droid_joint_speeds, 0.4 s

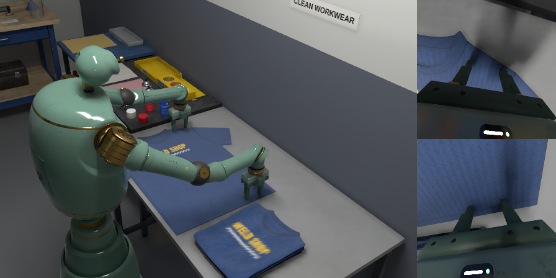R joints 61 17 -29 42 67 -109 -49, 611 -310 18, -1 -1 -100, 100 0 -1, 60. L joints 63 20 -39 41 75 -106 -49, 613 313 21, 0 1 -100, 100 0 0, 60. Torso joints 334. Base. Camera -332 -1337 1194, 47 69 -55, 83 -55 3

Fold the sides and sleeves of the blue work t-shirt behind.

[-0.01, 0.00, 0.00, -0.04, -0.01, 0.06, -0.07, 0.45, -0.02, -0.01, 0.00, 0.00, -0.03, 0.06, 0.00, 0.45, 0.000, 0.000, 0.000, 0.000]
